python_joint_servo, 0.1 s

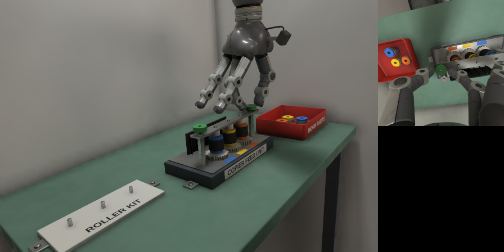R joints 18 34 2 87 -20 69 -124, 642 -177 122, 0 0 -100, 3 100 0, 32, tips 0 -29 176, 30 122 159, 0 27 178, -30 124 157. Torso joints 686. Camera 180 319 276, 79 -54 -30, -58 -81 -9
arm.servo_j([0.315, 0.600, 0.026, 1.515, -0.346, 1.204, -2.162])
arm.gripper.move(0.032)
arm.move_thumb(0.000, -0.029, 0.176)
arm.move_index(0.030, 0.122, 0.159)
arm.move_middle(0.000, 0.027, 0.178)
arm.move_ring(-0.030, 0.124, 0.157)
torso.move(0.686)

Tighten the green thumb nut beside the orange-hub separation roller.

arm.servo_j([0.387, 0.605, 0.128, 1.514, -0.414, 1.208, -2.561])
arm.move_index(0.030, 0.126, 0.156)
arm.move_middle(0.000, 0.026, 0.178)
arm.move_ring(-0.030, 0.125, 0.157)
